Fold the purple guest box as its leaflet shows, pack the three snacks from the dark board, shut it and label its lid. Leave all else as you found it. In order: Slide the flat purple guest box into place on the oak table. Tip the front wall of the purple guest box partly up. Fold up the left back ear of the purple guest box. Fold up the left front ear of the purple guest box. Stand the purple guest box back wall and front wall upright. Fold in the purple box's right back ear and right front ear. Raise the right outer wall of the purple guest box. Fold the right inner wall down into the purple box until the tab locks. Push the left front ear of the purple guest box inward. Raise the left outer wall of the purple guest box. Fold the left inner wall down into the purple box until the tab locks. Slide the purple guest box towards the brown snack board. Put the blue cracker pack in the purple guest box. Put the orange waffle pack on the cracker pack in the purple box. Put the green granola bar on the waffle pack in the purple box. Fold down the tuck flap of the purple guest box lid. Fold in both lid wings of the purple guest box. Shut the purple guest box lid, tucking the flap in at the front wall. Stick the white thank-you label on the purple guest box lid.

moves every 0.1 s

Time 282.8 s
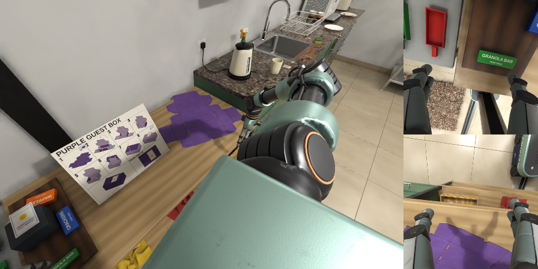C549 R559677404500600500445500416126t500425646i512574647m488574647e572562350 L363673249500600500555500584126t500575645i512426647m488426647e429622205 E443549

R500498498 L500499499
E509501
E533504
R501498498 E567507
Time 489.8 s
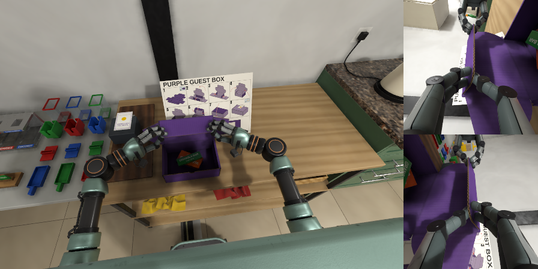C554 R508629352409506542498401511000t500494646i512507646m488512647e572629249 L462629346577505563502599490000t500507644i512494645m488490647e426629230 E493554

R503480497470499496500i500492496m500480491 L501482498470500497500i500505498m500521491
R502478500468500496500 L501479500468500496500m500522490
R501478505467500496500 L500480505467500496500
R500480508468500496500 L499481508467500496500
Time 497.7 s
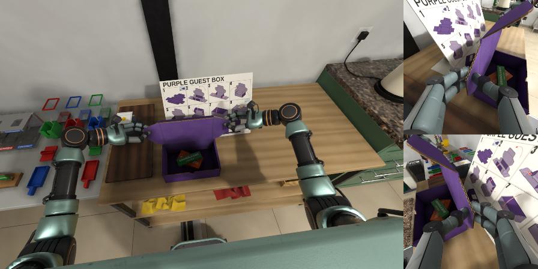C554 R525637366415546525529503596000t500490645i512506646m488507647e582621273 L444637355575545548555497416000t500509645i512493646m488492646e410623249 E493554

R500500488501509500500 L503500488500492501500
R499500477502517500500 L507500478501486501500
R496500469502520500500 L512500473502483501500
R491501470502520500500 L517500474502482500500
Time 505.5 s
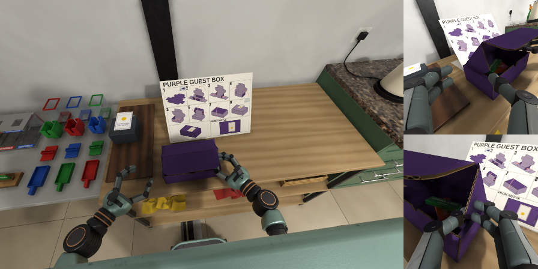C554 R515657335439514578576480562002t500490645i512513648m488507647e560624214 L445647313547515587584522450065t500542646i512459647m488459647e417613186 E493554

L524481497499521502500m500495500
L530475499498524504500
L535473502497524507500
L538474506495524510500
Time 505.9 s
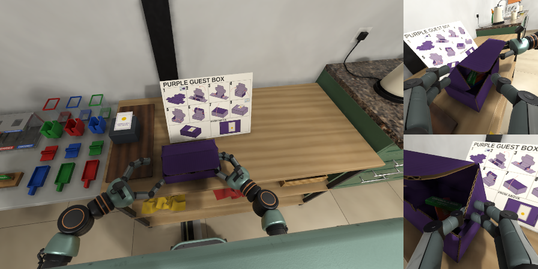C554 R516657335439514578576480562002t500490645i512513648m488507647e561624214 L457639312570521568564525427071t500545646i512456647m488456647e411616194 E493554

L538477511493522512500
L535483516492520512500
L534488520492518513500
L531494522492516513500
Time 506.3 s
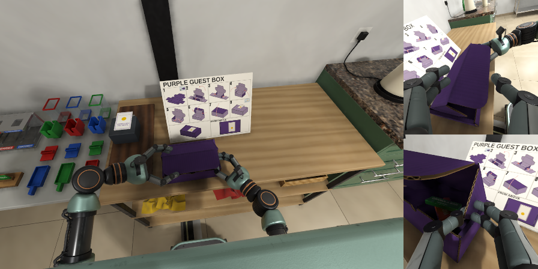C554 R516657335439514578576480562002t500490645i512513648m488507647e560624214 L474631319581543539531525408071t500545646i512456647m488456647e428629217 E493554

L527499521490515511500
L519504516489511507500
L511509511487506503500
L504513507484503500500
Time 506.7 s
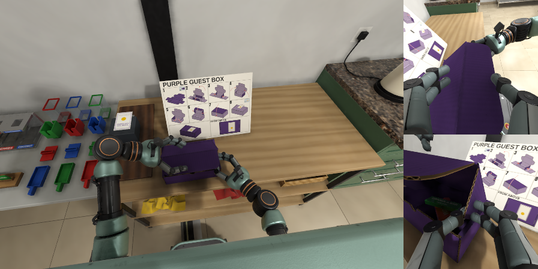C554 R515657334439514578576480562002t500490645i512512648m488506647e560624214 L481634326581555518516509402071t500545646i512456647m488456647e445630240 E493554

L500513503485501499500
L499507501492500499500
L500502499
hold
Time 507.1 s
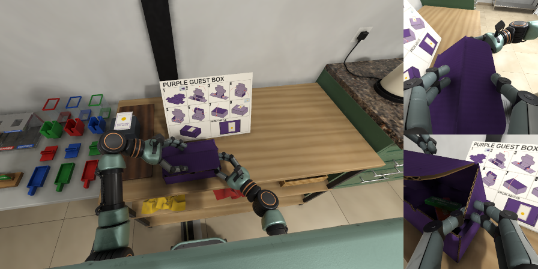C554 R515657334439514578576480563002t500490645i512512648m488506647e560624214 L481637326582556512516498401071t500545646i512456647m488456647e444629244 E493554

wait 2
Rt500510495i500492497m500492496
Rt500504498i500496499m500497499
Rt500499500i500501500m500501500
Rt500498500i500502500m500502500
Rt500497500i500503500m500503500
Rt500496500i500504500m500504500
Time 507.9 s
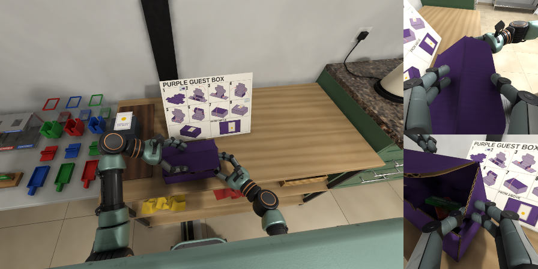C554 R515658334439515578575480563006t500488646i512514648m488508647e560624214 L481637326582556512516498401071t500545646i512456647m488456647e444629244 E493554

Rt500490500i500508499m500514500
Rt500483500i500515499m500520500
Rt500477500i500520499m500524500
Ri500517499m500519500
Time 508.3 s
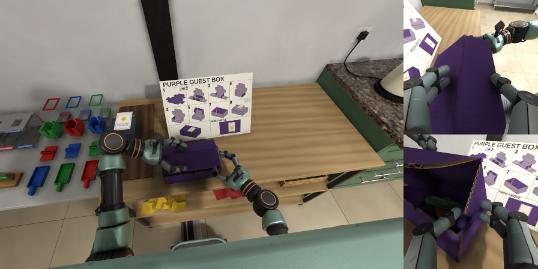C554 R515658334439515578575480563039t500471646i512528648m488526647e560624214 L481637326582556512516498401072t500545646i512456647m488456647e444629244 E493554

Ri500510499
hold
hold
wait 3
R500498499 Lm500501500
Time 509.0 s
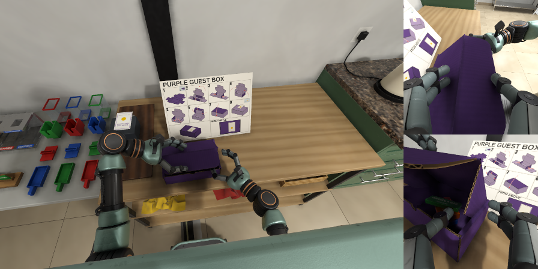C554 R515658334439515578575480563060t500461646i512538647m488537647e560624214 L481637326582556512516498401072t500545646i512456647m488456647e444629244 E493554

hold
R500497499
R500495499
R500494499
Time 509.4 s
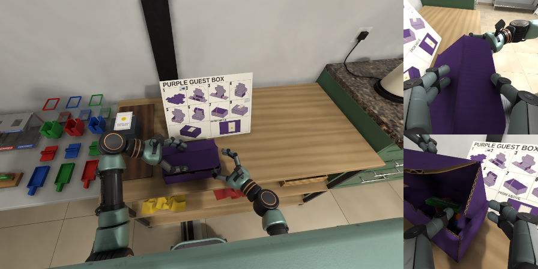C554 R515657334439515578575480563060t500461646i512538647m488537647e560624213 L481637326582556512516498401072t500545646i512456647m488456647e444629244 E493554

R500496499
hold
hold
R503494493
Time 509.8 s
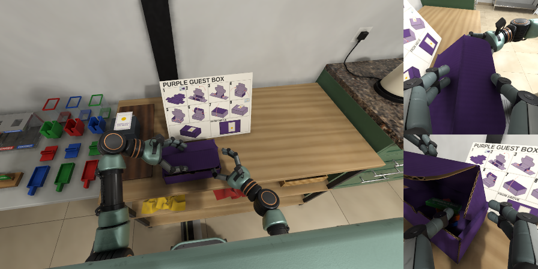C554 R515656334439515578575480563060t500461646i512538647m488538647e561624213 L481637326582556512516498401072t500545646i512456647m488456647e444629244 E493554

R507490486
R512492480 Lm500501500
R517496477
R525497481
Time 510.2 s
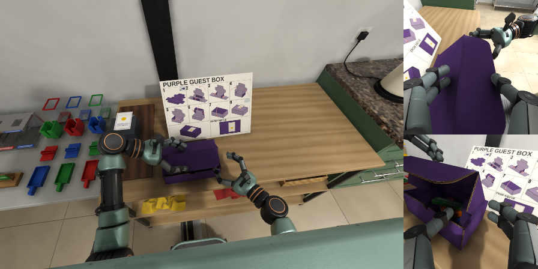C554 R519653328439515578575480563060t500461646i512538647m488538647e567620206 L481637326582556512516498401072t500545646i512456647m488456647e444629244 E493554

R533495488
R537490498
R534487505
R521491505 Lm500502500
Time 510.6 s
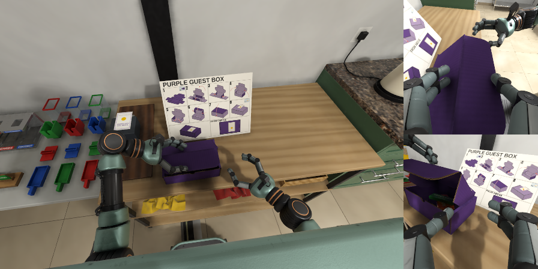C554 R535650325438515577575480563060t500461646i512538647m488538647e589614208 L481637326582556512516498401072t500545646i512456647m488456647e444629244 E493554

R506496501
R499498499
hold
hold
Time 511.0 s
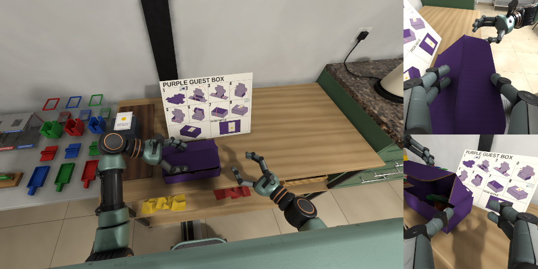C554 R537649326439515578575480563060t500461646i512538647m488538647e592613208 L481637326582556512516498401072t500545646i512456647m488456647e444629244 E493554

hold
R499505509498490499500t500492500i500508500m500509500
R498511519497480498500t500483500i500516500m500517500
R499515525495476497500t500478500i500524500m500524500 L500500500
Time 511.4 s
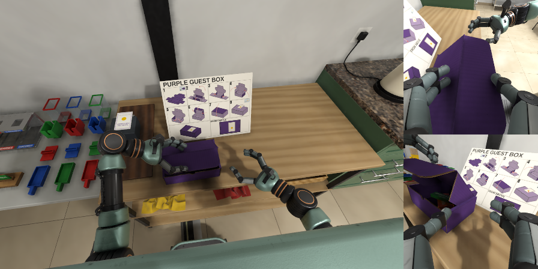C554 R536651330428517568565481574074t500454646i512545647m488545647e596615218 L481637326582556512516498401071t500545646i512456647m488456647e444629245 E493554

R499515525494475496500t500474500i500522501m500524500
R498514523493475494500t500474497i500524497m500523497
R496513521493475492500t500473491i500527490m500527490
R495511519493476491500t500474485i500530485m500529485
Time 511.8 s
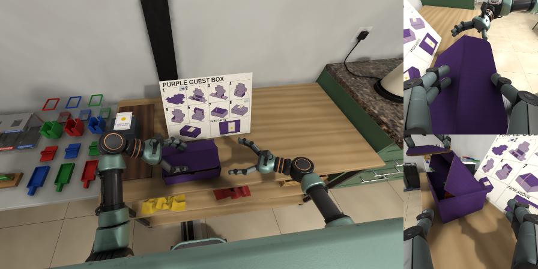C554 R535658340411529534531485594126t500422643i512575645m488575645e594621243 L481637326582556512516498401071t500545646i512456647m488457647e444629244 E493554

R494510517493478492500t500480486i500523487m500523487 Lm500500501
R493509514493478492500t500487490
R492507512493479491500t500494495
R489507509493481492500t500499499 Lm500500499
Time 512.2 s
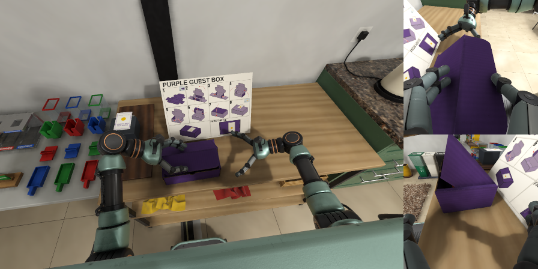C554 R532663346409542501498494600126t500401629i512597632m488597632e584623267 L481637326582556512516498401072t500545646i512456647m488456647e444629244 E493554

R486507505494485494500t500501500
R478510500496491499500
R472512495498497504500 Lm500499500
R472511493500500505500
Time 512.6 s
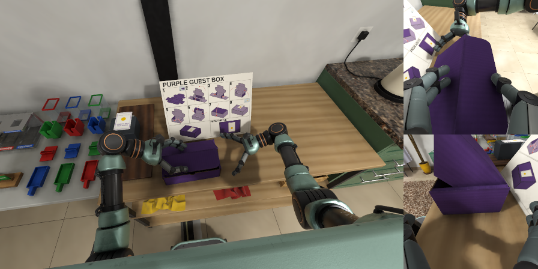C554 R525667346411543484483501599126t500402629i512598632m488598632e573621278 L481637326582556512516498401072t500545646i512456647m488456646e444629243 E493554

R476507495500500503500
R479506496500500502500
R481505497500500502500
R489503497
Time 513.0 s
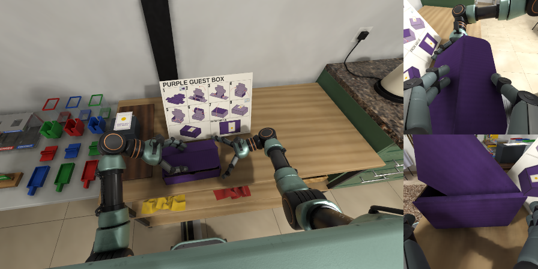C554 R515671344409539484483500598126t500402629i512598632m488598632e568622278 L481637326582556512516498401072t500545646i512456647m488456647e444629244 E493554

hold
R500499499500501500500
hold
Rt500504503i500496502m500496502
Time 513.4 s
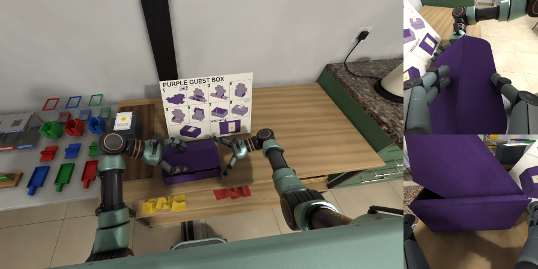C554 R513671344409538485483500599126t500402629i512598632m488598632e567623278 L481637326582556512516498401072t500545646i512456647m488456647e444629244 E493554

R499499499t500512510i500488508m500488508
R497499498i500488508m500488508
R497499498t500511509i500489507m500490507
R498499499t500512508i500488508m500488508
